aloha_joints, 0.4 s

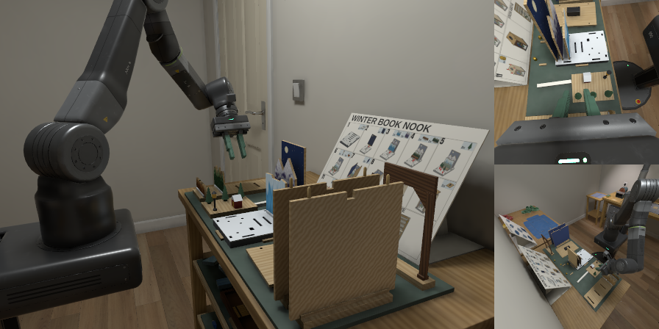R joints -41 43 87 -27 76 144, 490 169 157, 0 -58 -82, -100 1 -1, 26. Torso joints 483. Base. Camera 143 -770 377, 36 90 -24, 92 -38 -3
[-0.717, 0.756, 1.522, -0.465, 1.325, 2.521, 0.24, 0.483, 0.000, 0.000, 0.000]

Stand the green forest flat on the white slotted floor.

[-0.865, 0.861, 1.346, -0.383, 1.437, 2.597, 0.24, 0.483, 0.000, 0.000, 0.000]
